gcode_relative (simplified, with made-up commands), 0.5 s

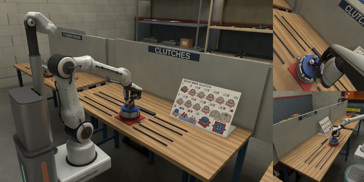R 511 120 121, 3 1 -100, 93 37 3, 0, tips 25 51 154, 26 80 157, 9 64 88, -14 60 80, -31 59 72. Base. Camera -380 -932 755, 62 69 -36, 75 -66 2

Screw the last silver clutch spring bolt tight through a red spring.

G91 G1 X-1.0 Y-0.7 Z-2.5 A0.0 B0.0 C-0.2 S0.3
M100 (thumb) 1.8 10.7 -5.7
M100 (index) 2.0 -9.8 -5.7
M100 (middle) 0.0 0.6 1.2
